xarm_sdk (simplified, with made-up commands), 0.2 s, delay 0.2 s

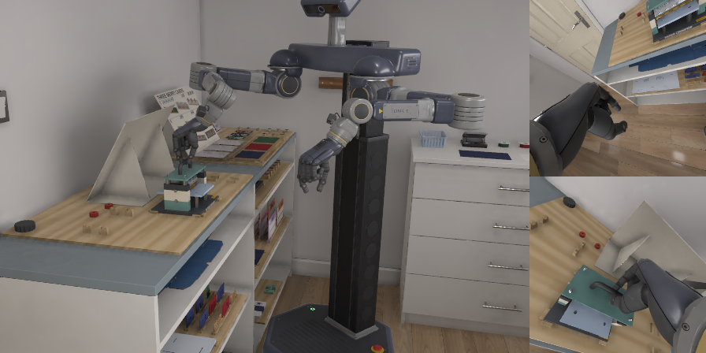R 551 -112 158, 3 -1 -100, 62 -79 3, 1, tips 16 35 124, 16 57 126, 7 45 63, -10 43 56, -22 42 51. L 387 300 143, 0 0 -100, -94 34 0, 12, tips 15 -28 124, 15 -66 125, 6 -44 74, -10 -40 66, -22 -39 59. Base. Camera 1334 1346 569, -58 -77 -27, -80 60 1
right.set_servo_cartesian([550.7, -111.5, 158.0, 178.5, -1.0, 38.3])
right.set_gripper_position(10)
right.move_thumb(15.5, 34.7, 123.9)
right.move_index(16.1, 57.1, 125.6)
right.move_middle(6.8, 44.7, 62.9)
right.move_ring(-10.3, 42.9, 56.1)
right.move_little(-22.0, 42.1, 50.7)
left.set_servo_cartesian([386.8, 300.2, 143.0, 179.8, 0.2, -109.8])
left.set_gripper_position(108)
left.move_thumb(15.2, -27.7, 124.4)
left.move_index(15.2, -66.1, 125.5)
left.move_middle(6.3, -43.7, 73.9)
left.move_ring(-10.1, -40.0, 65.8)
left.move_little(-21.7, -38.7, 59.4)
base.move(0.0, 0.0, 0.0)

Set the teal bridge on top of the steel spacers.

right.set_servo_cartesian([551.3, -111.9, 156.0, 178.6, -1.0, 38.2])
right.set_gripper_position(35)
right.move_thumb(15.3, 32.0, 124.2)
right.move_index(16.1, 59.1, 125.4)
right.move_ring(-10.7, 42.4, 56.0)
right.move_little(-21.2, 41.3, 51.2)
left.set_servo_cartesian([386.9, 300.1, 143.0, 179.7, 0.2, -109.8])
left.set_gripper_position(110)
left.move_thumb(15.3, -27.6, 124.4)
left.move_index(15.1, -65.7, 125.4)
left.move_middle(6.2, -43.9, 73.9)
left.move_ring(-10.2, -40.7, 64.9)
left.move_little(-21.4, -38.6, 59.4)
base.move(0.1, 0.0, 0.0)
